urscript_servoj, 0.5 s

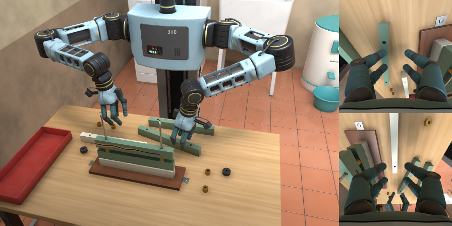R joints 89 48 -88 117 -85 81 69, 410 -104 147, -1 20 -98, -100 0 1, 36, tips 18 -26 131, 19 26 131, -19 26 131, -19 -26 131. L joints 103 50 -116 119 -84 64 54, 400 136 79, -3 -18 -98, 98 -19 1, 36, tips 19 26 131, 19 -26 131, -19 -26 131, -19 25 131. Torso joints 631. Base. Camera 1229 346 839, -77 -23 -60, -26 96 -4
servoj([1.5581, 0.8408, -1.5392, 2.0447, -1.4906, 1.4124, 1.1981]) # right
rq_move(173) # right
set_thumb([0.018, -0.026, 0.131]) # right
set_index([0.019, 0.026, 0.131]) # right
set_middle([-0.019, 0.026, 0.131]) # right
set_ring([-0.019, -0.026, 0.131]) # right
servoj([1.7947, 0.8732, -2.0205, 2.0717, -1.4736, 1.1092, 0.9342]) # left
rq_move(172) # left
set_thumb([0.019, 0.026, 0.131]) # left
set_index([0.019, -0.026, 0.131]) # left
set_middle([-0.019, -0.026, 0.131]) # left
set_ring([-0.019, 0.025, 0.131]) # left
set_torso([0.631])
set_base([0.000, 0.000, 0.0000])

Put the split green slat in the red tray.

servoj([1.6604, 0.2045, -1.5591, 1.3077, -1.4962, 1.6197, 1.1039]) # right
servoj([1.8210, 0.5012, -1.9985, 2.1260, -1.5455, 1.1966, 1.3143]) # left
set_ring([-0.019, 0.025, 0.130]) # left
set_base([0.000, 0.000, 0.0003])
